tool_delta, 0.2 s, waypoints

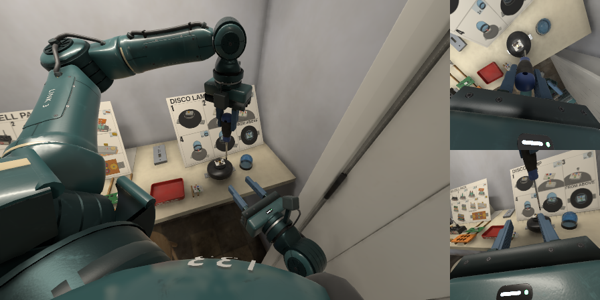R 45 354 263, -54 0 84, 84 0 54, 50. L 6 229 392, -1 99 13, 89 7 -46, 33. Base. Head 33 40. Camera 494, 0 64 77, 100 0 0

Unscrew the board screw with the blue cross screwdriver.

R500499500 L527475500492492539467 B499500500
